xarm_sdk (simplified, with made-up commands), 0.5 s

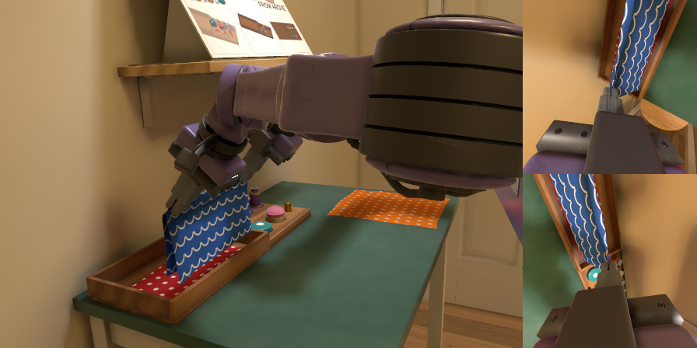R 567 16 174, 64 -11 -76, 75 -12 65, 2. L 600 204 173, 64 -12 -76, -75 13 -65, 2. Base. Camera 252 758 373, 34 -91 -24, -94 -34 -5
right.set_servo_cartesian([567.3, 15.6, 173.5, 139.7, 0.4, 80.3])
right.set_gripper_position(17)
left.set_servo_cartesian([599.8, 203.9, 173.3, -139.6, -0.4, -99.8])
left.set_gripper_position(17)
base.move(0.0, 0.0, 0.0)

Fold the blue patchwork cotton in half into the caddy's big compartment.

right.set_servo_cartesian([627.2, 6.8, 164.4, 131.9, 0.0, 80.7])
right.set_gripper_position(0)
left.set_servo_cartesian([659.8, 194.1, 163.9, -132.1, 0.0, -99.9])
left.set_gripper_position(0)
base.move(-0.2, 0.0, 0.0)
